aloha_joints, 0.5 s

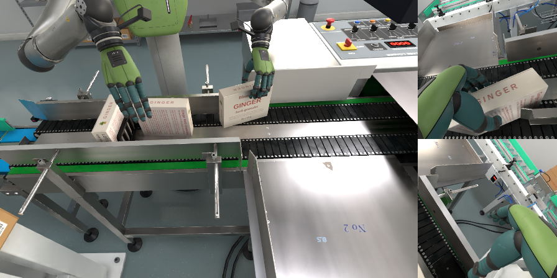R joints 64 20 -57 103 43 -90 42, 561 0 251, 0 0 -100, 92 39 0, 96, tips 15 -12 123, 21 106 124, 4 106 125, -13 107 122, -28 104 102. L joints -28 58 17 135 45 -61 54, 396 325 137, 9 -33 -94, -97 -25 0, 57, tips 15 -10 124, 21 -81 125, 4 -84 125, -12 -84 122, -28 -89 109. Camera 1018 170 598, -66 0 -75, 7 100 -6
[-0.488, 1.015, 0.296, 2.357, 0.786, -1.059, 0.942, 0.60, 0.015, -0.010, 0.124, 0.021, -0.081, 0.125, 0.004, -0.084, 0.125, -0.012, -0.084, 0.122, -0.028, -0.089, 0.109, 1.122, 0.352, -0.989, 1.803, 0.750, -1.575, 0.725, 1.00, 0.015, -0.012, 0.123, 0.021, 0.106, 0.124, 0.004, 0.106, 0.125, -0.013, 0.107, 0.122, -0.028, 0.104, 0.102]

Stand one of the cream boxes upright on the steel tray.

[-0.492, 1.012, 0.267, 2.344, 0.759, -1.033, 0.948, 0.43, 0.015, -0.018, 0.124, 0.021, -0.072, 0.125, 0.004, -0.074, 0.125, -0.012, -0.074, 0.122, -0.028, -0.079, 0.109, 1.122, 0.352, -0.989, 1.804, 0.750, -1.575, 0.725, 1.00, 0.015, -0.012, 0.123, 0.021, 0.106, 0.124, 0.004, 0.106, 0.125, -0.013, 0.107, 0.122, -0.028, 0.104, 0.102]
